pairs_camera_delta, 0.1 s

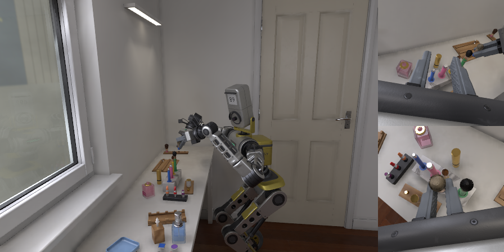R -60 125 1565, -51 83 -22, -59 -15 79, 14. L -40 67 1334, -67 24 70, 68 -17 71, 32. Base. Camera 678, -3 -98 -21

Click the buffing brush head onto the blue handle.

R: position x=+2 y=+26 z=-58 rotation rx=-0.3 ry=-0.1 rz=+0.2 grip=-14 | L: position x=+0 y=+0 z=+0 rotation rx=+0.1 ry=+0.1 rz=+0.0 | base forward=+0 left=+0 turn_left=+0.0
